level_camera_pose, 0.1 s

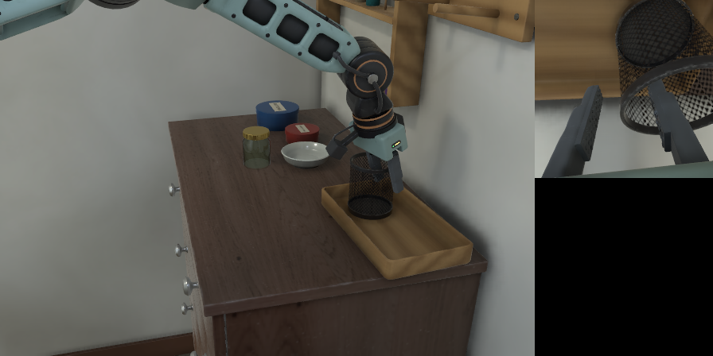R 205 418 840, 28 94 17, -49 -1 87, 40. Camera 487, -1 43 90, 100 1 0
R551605460528594517451499587040

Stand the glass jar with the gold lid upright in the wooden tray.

R546593460528594517450499587040
